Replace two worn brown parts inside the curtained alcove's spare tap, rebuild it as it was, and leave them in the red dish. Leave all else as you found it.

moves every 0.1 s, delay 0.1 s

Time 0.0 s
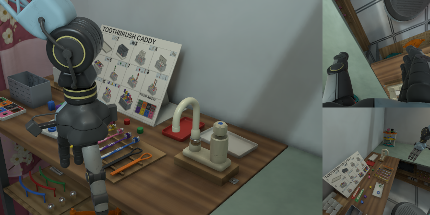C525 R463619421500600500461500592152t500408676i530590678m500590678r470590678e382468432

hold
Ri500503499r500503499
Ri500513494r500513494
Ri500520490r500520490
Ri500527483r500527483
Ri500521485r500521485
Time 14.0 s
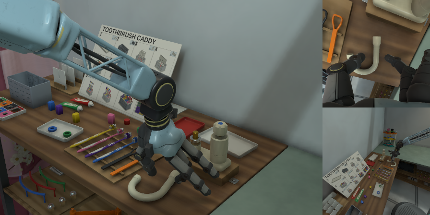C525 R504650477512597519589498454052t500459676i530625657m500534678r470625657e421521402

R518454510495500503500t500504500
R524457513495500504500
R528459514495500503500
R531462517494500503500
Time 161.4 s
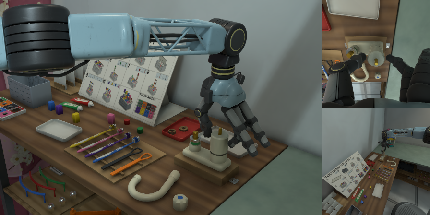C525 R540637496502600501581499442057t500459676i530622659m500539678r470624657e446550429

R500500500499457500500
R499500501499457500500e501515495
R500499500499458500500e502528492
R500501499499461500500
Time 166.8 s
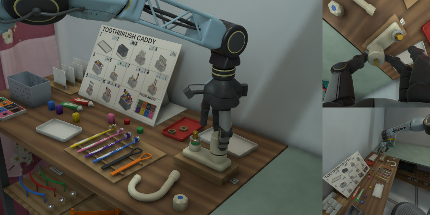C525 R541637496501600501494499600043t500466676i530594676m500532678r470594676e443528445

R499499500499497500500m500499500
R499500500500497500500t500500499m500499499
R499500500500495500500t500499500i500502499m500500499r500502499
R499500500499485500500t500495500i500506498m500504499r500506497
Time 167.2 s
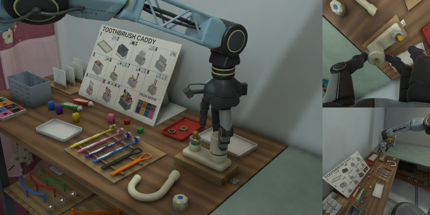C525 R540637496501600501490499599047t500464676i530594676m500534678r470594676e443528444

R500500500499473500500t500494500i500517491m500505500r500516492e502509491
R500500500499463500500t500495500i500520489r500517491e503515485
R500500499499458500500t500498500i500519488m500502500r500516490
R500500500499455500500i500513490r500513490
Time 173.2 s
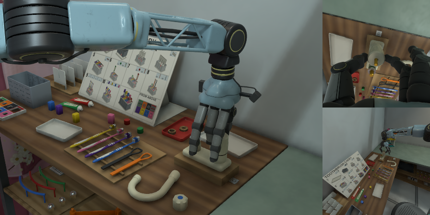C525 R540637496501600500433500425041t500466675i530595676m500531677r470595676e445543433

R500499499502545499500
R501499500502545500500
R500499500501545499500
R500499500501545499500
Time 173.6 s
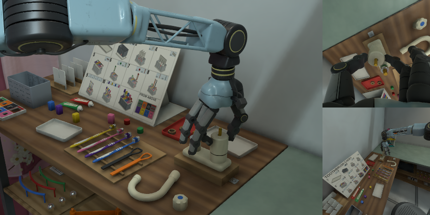C525 R540637496500600500402501480041t500467675i530595676m500531677r470595676e445540435

R500499499501545499500
R500499499501545499500
R500499499501544499500
R500499499501544499500
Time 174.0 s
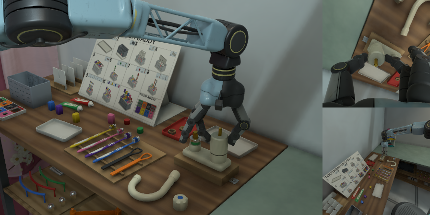C525 R540637496500600501410500543041t500466675i530595676m500531677r470595676e445536438

R500499499500545499500
R500499500500545499500
R500499500500544499500
R500499499500541500500
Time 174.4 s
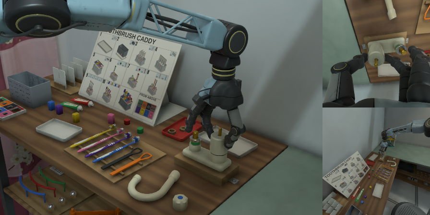C525 R540638496501600501454499589041t500467675i530595676m500531677r470595676e444532441

R500499499500535500500
R500499499500522500500
hold
hold
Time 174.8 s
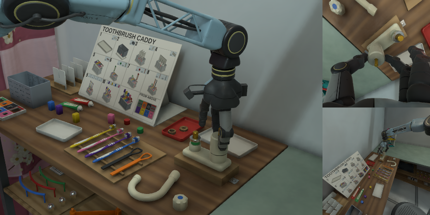C525 R540638496501600502494498600041t500467675i530595676m500531677r470595676e443530443

R500499500499500499500
hold
hold
hold
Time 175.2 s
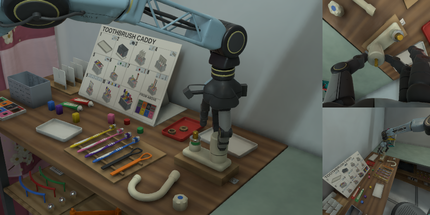C525 R540638496502600501494499600041t500467675i530595676m500531677r470595676e443529443

hold
R500499499499499500500t500519494m500471490
R500499499499498500500t500502500m500497500
R500499500500498500500t500499500m500500501
R500499500500498500500m500499500
R500500500499497500500t500500499m500499499
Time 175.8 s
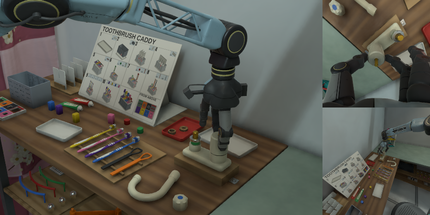C525 R540637496502600501492499600045t500465676i530595676m500533678r470595676e443529443

R499500500499495500500t500499499m500500499
R499500500499485500500t500496500m500503500
R499500500500473500500t500493500i500514492m500506500r500514493e502510490
R500500500500463500500t500495501i500519489m500506500r500517491e503516485
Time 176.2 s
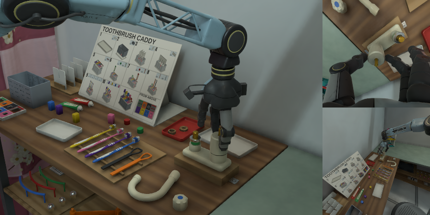C525 R540637496502600500476500597050t500462675i530595676m500536678r470595676e444531441

R500501500499458500500i500523486m500503500r500517490
R500500500499456500500i500516488r500516489
R500500502499455500500i500510492m500499500r500513490
R500500500499455500500i500506495r500509493
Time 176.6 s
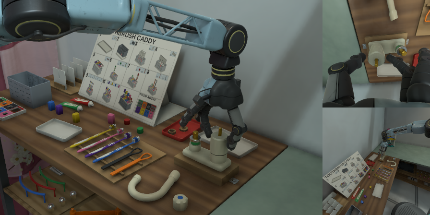C525 R540637496501600501426500567058t500458676i530620661m500540678r470618663e444536437

R500500500499455499500t500501500
R500500500499456500500r500502498
R500500500499456500500
R500500500499455500500r500501499
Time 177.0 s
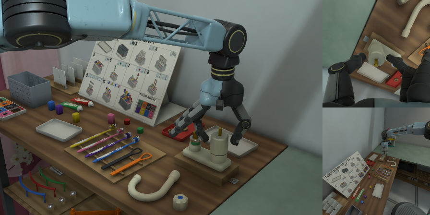C525 R540637496501600500400501509057t500459676i530625657m500539678r470624658e445540435

R499500500500455500500
R500500500499456500500
R500500500499457500500
R500500500499457499500
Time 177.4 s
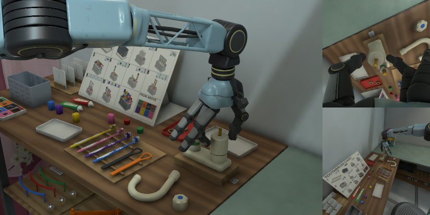C525 R540637496501600500415501447057t500459676i530624657m500539678r470625657e445543433

R500500500500457500500
R500500500499457500500
R500500501499457500500
R499500501499457500500
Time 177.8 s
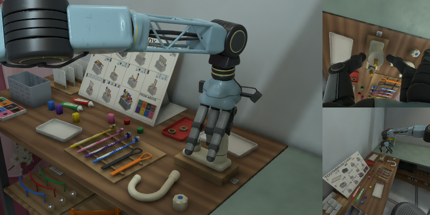C525 R540637496502600500462501408057t500459676i530624657m500539678r470625657e446547431

R500500500500458500500
R500500500500458500500
R500500500499457500500
R500499500499457499500
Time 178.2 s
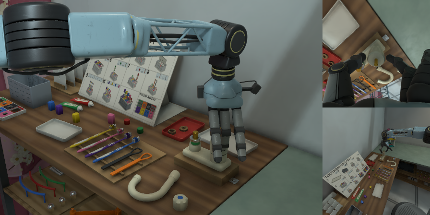C525 R540637496501600501522501402057t500459676i530624657m500539678r470625657e446550429

R500500500499457500500e500511495
R500500499499457500500
R500501499499457500500
R499500500499457500500
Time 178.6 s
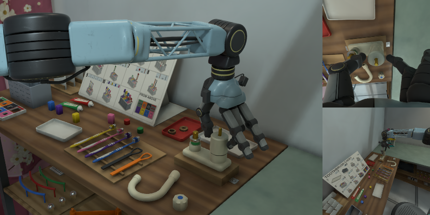C525 R541637496502600501575499433057t500459676i530624657m500539678r470625657e446553428

R499500500499457500500
R500500501499457500500e500510497
R500500501500457500500e502522495
R500500500499460500500e501525494
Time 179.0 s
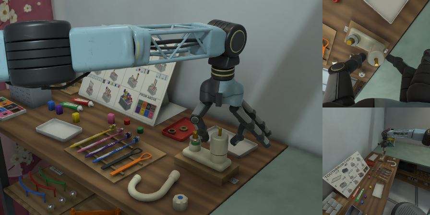C525 R540637496502600501599498489057t500459676i530624657m500539678r470625657e447558426

R500500499499465500500
R500499500499477500500
hold
hold
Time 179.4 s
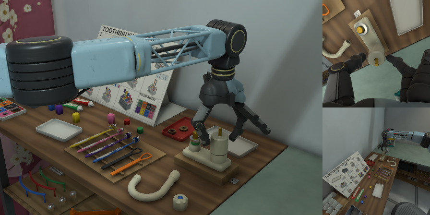C525 R540637496502600501595498531057t500459676i530624657m500539678r470625657e447562426

hold
R500500500500501500500t500502500m500499500
R500500500500502500500t500505500m500496500
R500500500500502500500t500506500m500495500
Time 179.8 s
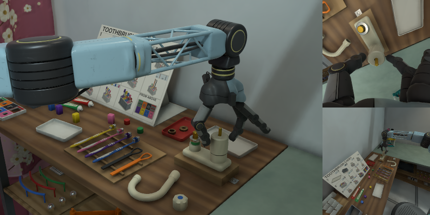C525 R540637496502600501595498530054t500460676i530624657m500538678r470625657e447562426

R500500501500502500500t500506500m500495500
R500500500500502500500t500506500m500495500
R500500500500504500500t500501500m500495500
R500500500501515500500t500507498m500492498r500499501
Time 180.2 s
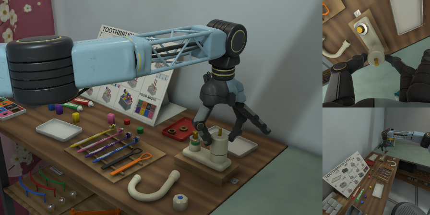C525 R540637496501600500596498526046t500464677i530624657m500534678r470625657e447562426

R500500501501526500500t500519494i500496504m500473491r500495504
R499500501501536500500t500531488i500493506m500457481r500493506e498480503
R500500501501541500500t500534486i500493506m500453477r500493506e498473506
R500499501501543500500t500534486i500492506m500453477r500492506
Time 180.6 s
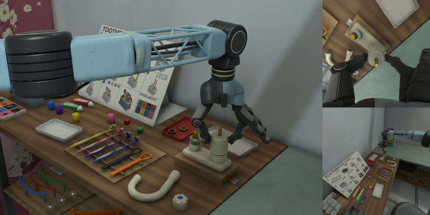C525 R540638496502600501598499480042t500466675i530619662m500532677r470619662e446556427

R501499500501543500500t500534487i500492506r500492506
R501499500501544500500i500492506r500492506
R501499501501544500500i500492505r500492505
R501499500501543500500i500493505r500492505
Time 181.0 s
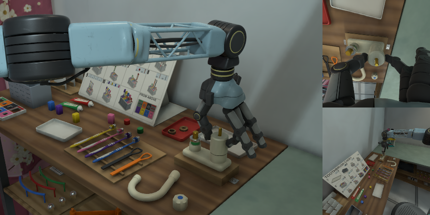C525 R540638496502600501568499427042t500466675i530609669m500532677r470609669e446552428

R501498500501543500500
R501498500501544500500i500496502r500494504
R501499500501544500500i500501499r500495503
R501499500501543500500
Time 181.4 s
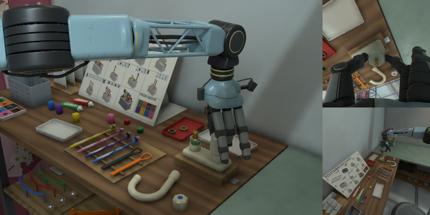C525 R540638496502600500512500401042t500466675i530604673m500532677r470602674e446549430

R501498500501543500500i500498501r500499500
R501498499502543500500
R501498499502544500500r500499500
R501498499502544500500i500497501r500497501e499495501
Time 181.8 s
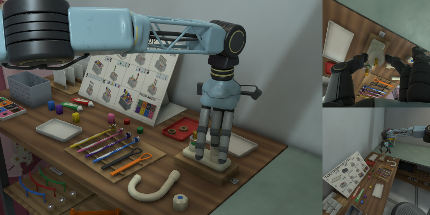C525 R540638496501600500452501412042t500466675i530603673m500531677r470600674e446546431

R501499499501544499500
R501498499501543499500i500497501m500453478r500496501
R501498499501543499500i500496502r500497501
R501498499502543500500i500495502
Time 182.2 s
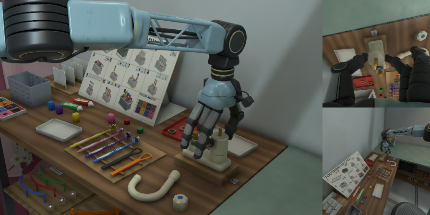C525 R540638496501600500410501456042t500466675i530599674m500531677r470595676e445543433

R501498498502544499500
R500498498501545499500
R500498499501545499500
R500498499501545499500
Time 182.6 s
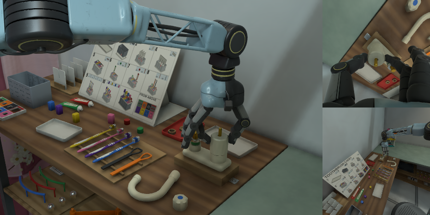C525 R540638496501600501402501519042t500466676i530595676m500531677r470595676e445539436

R500498498501545499500
R500498498500545499500
R500498499500545500500
R499498499500545500500
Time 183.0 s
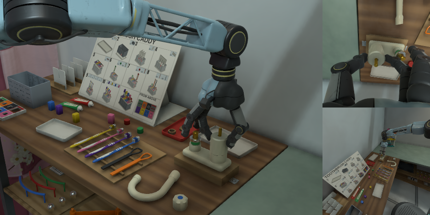C525 R541638496501600501433500574042t500466676i530595676m500531677r470595676e445536439

R499498499500542499500
R499498499500536499500e498492503
R499498499500523499500
R500499499500511500500
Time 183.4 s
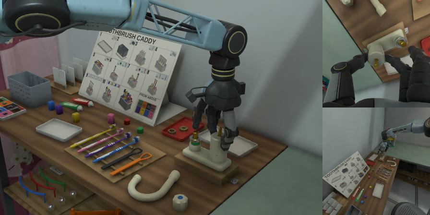C525 R540638496501600501474500596041t500467675i530595676m500531677r470595676e444533440

hold
R499499500500503500500
Rt500529490m500459483
Rt500512497m500481495
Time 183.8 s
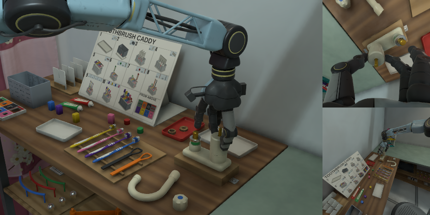C525 R540638496501600501475500597041t500467676i530595676m500532677r470595676e444533440

Rt500499500m500499500
Rm500501500
hold
Rt500500499
Rt500498500m500501500
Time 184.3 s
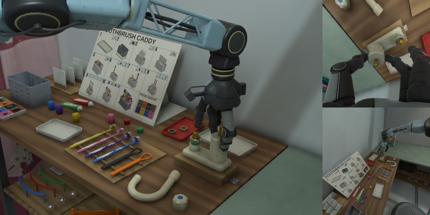C525 R540638496501600501477500597046t500464676i530595676m500534678r470595676e444533440

Rt500494500i500507497m500505500r500507497
Rt500493500i500518490m500506500r500516491
Rt500495500i500520488r500517491
Rt500498500i500518488m500502500r500516490
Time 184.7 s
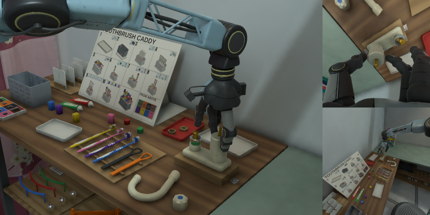C525 R540638496501600501477500597056t500459676i530606670m500539678r470605671e444533440

Ri500513490r500514490
Ri500509493r500511491
hold
hold
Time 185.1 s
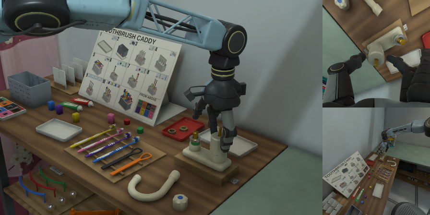C525 R540638496501600501477500597058t500458676i530623658m500540678r470622659e444533440

R500488500t500502500i500501499m500498500r500502498
R500475499500498500500t500505500m500496500
R496464495500488500500m500496500
R492466489500476500500i500499500m500495500
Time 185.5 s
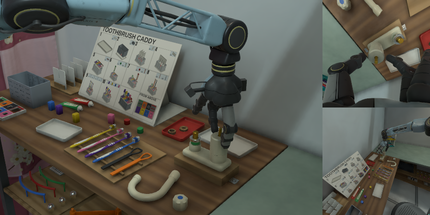C525 R540631496502600501475500597053t500461676i530625657m500537678r470624657e442528439

R486479480500468500500t500513497i500496504m500480495r500496504
R481495474500464501500t500501500i500501500m500499500r500501500
R479508474499463501500
R482513476499463501500r500501499
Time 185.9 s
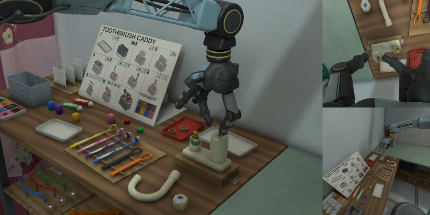C525 R534624487501600501434500575038t500467675i530624658m500528676r470624657e437525427

R483515479500464501500m500504501r500501499
R485515480500464501500
R486516481500464501500
R486516482500463500500
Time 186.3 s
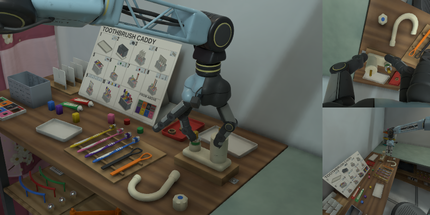C525 R527630479500600501405500532047t500464676i530624658m500534678r470623658e433528417

R485518481500463500500
R485518481499464500500e493515475
R485519481499464501500
R484521480500464501500
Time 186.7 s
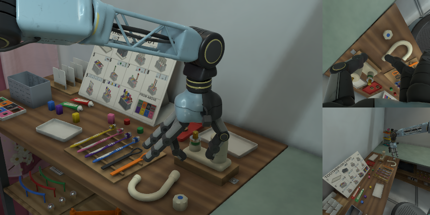C525 R521638471500600500402500480047t500464676i530624658m500534678r470623658e430534406

R483524478500464500500
R483524478500466500500
R485521482500472500500
R489515486500480500500
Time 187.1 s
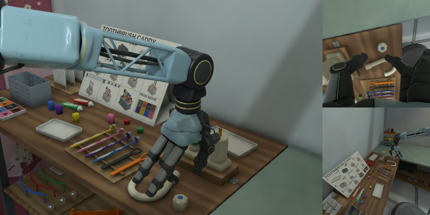C525 R514647462500600500424500435047t500464676i530624658m500534678r470623658e426539396

R494509492499490500500
hold
R500500501500500500500
hold
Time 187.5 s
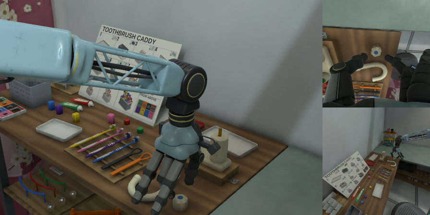C525 R512651460500600500433500426047t500464676i530624658m500534678r470623658e425540395

R500501500
R500511500
R500522500
R500526500
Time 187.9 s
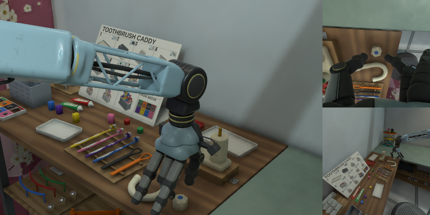C525 R512653460500600500433500426047t500464676i530624658m500534678r470623658e426543395

R500523500
R499513500
hold
hold
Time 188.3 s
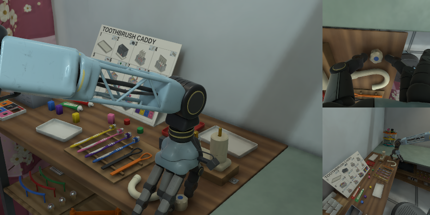C525 R512661460500600500433500426047t500464676i530624658m500534678r470623658e427546395

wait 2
Rt500503500m500497500
Rt500504500m500495500
Rt500504500
Rt500504500m500495500
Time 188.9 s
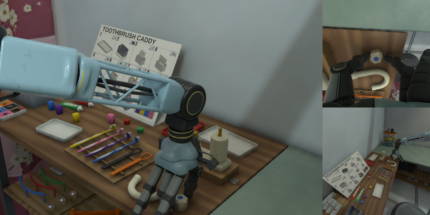C525 R512661460500600500433500426041t500466676i530624658m500531678r470623658e427546395

Rt500504500m500495500
Rt500504500m500495500
Rt500504500m500495500
Rt500499500m500499500
